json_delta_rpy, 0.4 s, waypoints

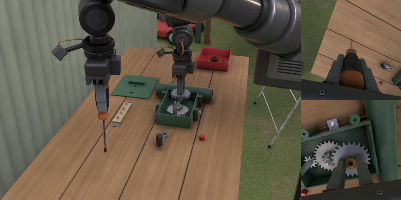R 396 -124 75, 0 0 -100, 5 -100 0, 21. L 451 390 293, 0 0 -100, 30 -95 0, 29. Base. Camera 98 1060 721, 29 -82 -49, -94 -33 -1

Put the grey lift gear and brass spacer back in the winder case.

{"right": {"position": {"x": -0.2, "y": 0.4, "z": -3.2}, "grip": 0.00}, "left": {"position": {"x": -0.1, "y": 0.1, "z": 0.2}, "grip": 0.00}}
